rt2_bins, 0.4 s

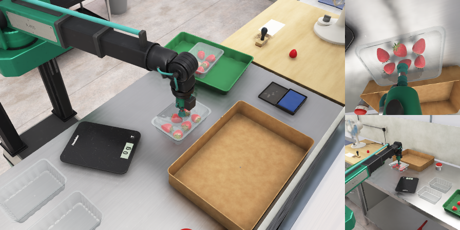R 807 124 980, 0 0 -100, 0 100 0, 0. Camera 1242 -422 1730, -45 51 -73, 75 66 0

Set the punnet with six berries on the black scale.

0 93 76 154 127 129 147 255
